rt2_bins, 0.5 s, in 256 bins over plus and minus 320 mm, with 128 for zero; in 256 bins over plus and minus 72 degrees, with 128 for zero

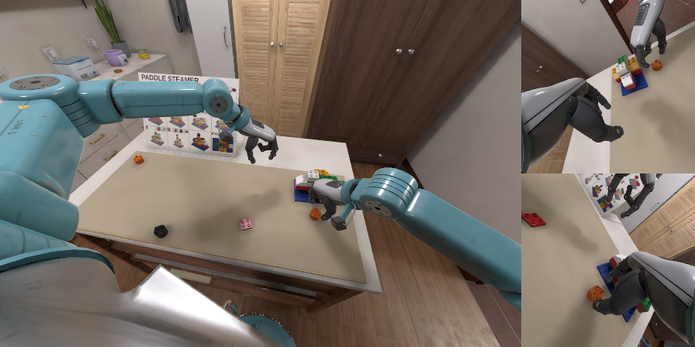R 470 9 57, 0 0 -100, 67 74 0, 27, tips 15 18 125, 15 75 125, 6 43 74. L 517 216 131, -1 -1 -100, -70 72 0, 26, tips 15 -18 124, 15 -76 125, 7 -43 73. Base. Head 27 47. Camera 150 36 496, 61 31 -73, 45 -89 0

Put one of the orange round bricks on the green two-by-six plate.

0 128 128 128 128 128 128 182 128 128 128 128 128 128 128 128 128 115 182 121 128 127 163 184 128 128 128 128 128 128 128 128 128 128 128 128 128 128
